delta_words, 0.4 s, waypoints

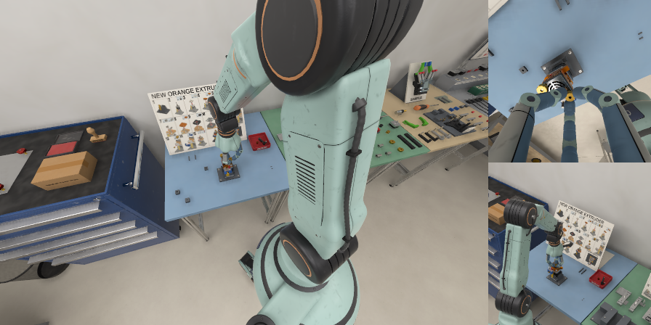R -58 540 401, 0 100 0, 71 0 -70, 11, tips 0 -13 147, 12 7 146, -11 6 146. Base. Camera 678, 0 82 58, 100 0 0

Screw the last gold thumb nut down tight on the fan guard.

R up 1 tipaway 0 open 7t500495500i504503500m496502500 B500500500
